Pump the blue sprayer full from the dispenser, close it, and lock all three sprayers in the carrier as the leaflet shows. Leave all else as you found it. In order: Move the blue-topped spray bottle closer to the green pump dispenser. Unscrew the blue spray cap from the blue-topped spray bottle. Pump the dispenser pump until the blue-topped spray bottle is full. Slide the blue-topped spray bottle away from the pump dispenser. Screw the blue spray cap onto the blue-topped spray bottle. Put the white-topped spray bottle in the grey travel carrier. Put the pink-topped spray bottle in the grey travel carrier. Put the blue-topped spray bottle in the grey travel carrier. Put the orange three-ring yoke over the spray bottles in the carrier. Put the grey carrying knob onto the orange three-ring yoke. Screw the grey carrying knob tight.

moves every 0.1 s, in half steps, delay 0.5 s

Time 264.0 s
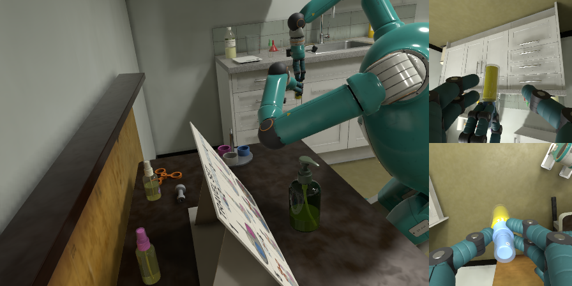C524 R585583593506599510500510400014t500485644i512515646m488517646e649494596 L571590574534552578408500540052t500535646i512466646m488466647e534591462

L442498451480486493500t500491498i500506499m500507499
L428498439476482491500t500481495i500515497m500515497
L418500432473480491500t500497500i500502500m500503500
L415500429471478492500t500505502i500498501m500497501
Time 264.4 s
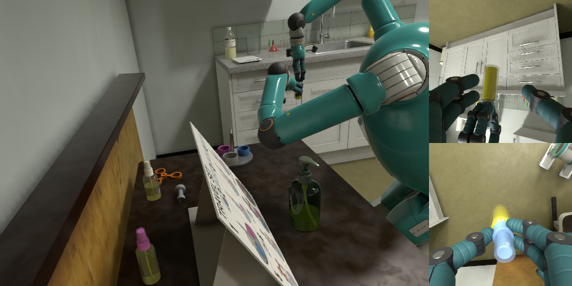C524 R586583593506599510500510400014t500485644i512515646m488517646e649494596 L569590572533554578408502538050t500534645i512467646m488467647e533590460

L414498427472476493500t500511503m500493502
L415498429472476493500
L415498429472476493500
L415498429474476495500
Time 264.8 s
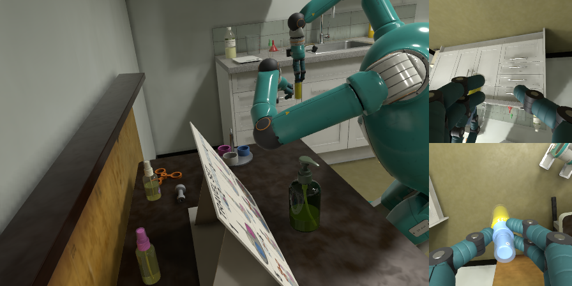C524 R585583593506599510500510400014t500485644i512515646m488517646e649494596 L554590560528564571404513525024t500519642i512478644m488478645e529585451

L412500428474474495500
L415500429475472497500
L415500429476472498500
L415498429476472498500
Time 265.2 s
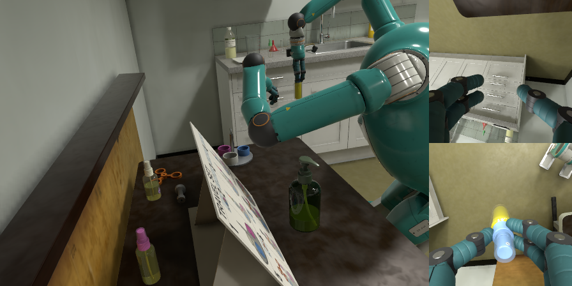C524 R585583593506599510500510400014t500485644i512515646m488517646e649494596 L536590544519577561402521504041t500530645i512472646m488471647e525577440

L414500427476470498500
L415500429477470500500
L415500429478470501500
L415500429480470503500
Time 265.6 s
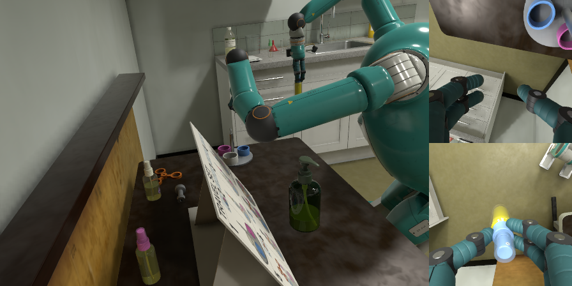C524 R585583593506599510500510400014t500485644i512515646m488517646e649494596 L517590528511586549405523480041t500530645i512471646m488471647e523570431

L414500427480468503500
L415498429479468506500
L415500429479468506500
L415500429480468507500
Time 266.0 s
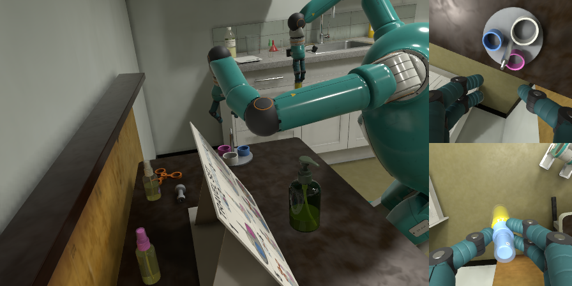C524 R585583593506599510500510400014t500485644i512515646m488517646e649494596 L498590512502593535412519456041t500530645i512471646m488471647e523563426

L415500429482468509500
L414500427483468511500
L416500430483468511500
L415500429484468512500
